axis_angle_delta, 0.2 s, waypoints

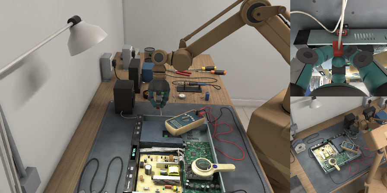R 490 433 882, -25 24 -94, -95 -27 18, 5, tips 0 -19 119, 14 8 121, -3 2 113. Camera -170 1083 1471, 65 -56 -51, -65 -76 0

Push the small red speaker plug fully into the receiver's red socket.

position: -0.4 -0.5 -0.7; rotation: -0.62 0.08 0.78 0.9; gripper: 0.0; thumb: 0.0 0.9 -0.6; index: -1.6 -1.1 -1.4; middle: 0.0 -0.1 -0.1
